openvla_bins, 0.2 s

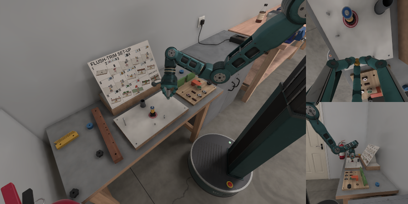R 94 -39 849, 5 68 73, 16 -72 67, 12, tips 0 -14 152, 13 7 152, -13 7 152. Base. Camera 709, -5 -69 -72

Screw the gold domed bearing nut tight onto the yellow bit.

98 139 113 127 112 110 0 128 128 128 128 128 128 128 128 128 128 128 128
